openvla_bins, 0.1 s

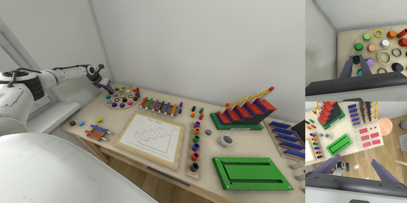R 492 163 77, 12 63 77, 72 47 -50, 128. L -340 -89 823, 14 35 93, 95 21 -22, 26. Base. Head 29 43. Camera 1279, 0 -73 -68

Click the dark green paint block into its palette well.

128 128 128 128 128 128 255 128 128 128 128 128 128 0 128 128 128 128 128
